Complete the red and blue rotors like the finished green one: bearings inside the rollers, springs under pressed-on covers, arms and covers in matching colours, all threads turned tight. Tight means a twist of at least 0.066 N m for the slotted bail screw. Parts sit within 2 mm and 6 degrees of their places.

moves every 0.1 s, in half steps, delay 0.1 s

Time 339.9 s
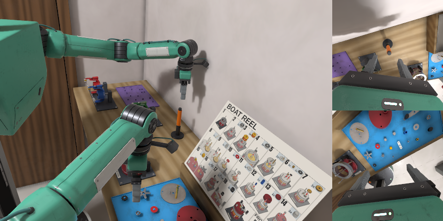C530 R490639375499600500506500400110e442596296 L529628501502600501498501400060e452596550

hold
hold
hold
hold
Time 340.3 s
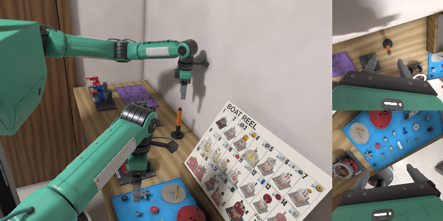C530 R490639375499600500506500400110e442596296 L529628501502600501498501400060e452596550

hold
hold
hold
hold
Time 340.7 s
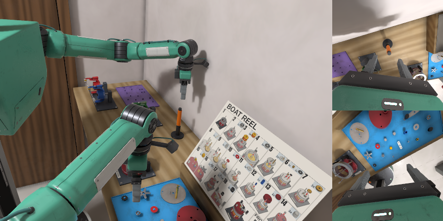C530 R490639375499600500506500400110e442596296 L529628501502600501498501400060e452596550

done
